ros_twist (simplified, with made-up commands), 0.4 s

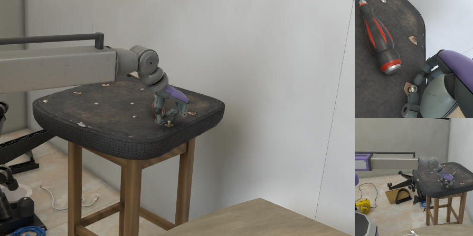R 556 728 203, 3 -2 -100, 57 82 0, 0, tips 17 33 103, 18 62 104, 6 34 80, -8 30 72, -18 31 64. Camera 964 -712 783, -24 90 -35, 96 28 7

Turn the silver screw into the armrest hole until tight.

twist: {linear: {x: 0.004, y: 0.006, z: -0.003}, angular: {x: -0.04, y: -0.33, z: 1.63}}
gripper: {position: 0.003}
thumb: {thumb_x: 0.002, thumb_y: -0.002, thumb_z: 0.002}
index: {index_x: 0.000, index_y: 0.002, index_z: 0.002}
middle: {middle_x: 0.000, middle_y: 0.004, middle_z: 0.011}
ring: {ring_x: 0.000, ring_y: 0.004, ring_z: 0.011}
little: {little_x: -0.003, little_y: 0.002, little_z: 0.008}
